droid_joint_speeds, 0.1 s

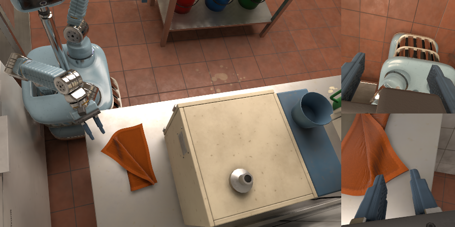R joints 28 -54 -2 107 -43 70 -153, 100 -515 957, 28 -71 -64, -93 -37 0, 35. L joints -23 12 2 62 -20 114 18, 424 203 934, 0 0 -100, 0 -100 0, 94. Torso joints 236. Camera 140 -842 1971, 24 32 -91, 96 -23 17

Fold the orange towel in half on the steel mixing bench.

[-0.57, 0.03, -0.53, -0.04, -0.03, -0.24, -0.55, 0.62, 0.00, 0.00, 0.00, 0.00, 0.00, 0.00, 0.00, 0.00, 0.000]
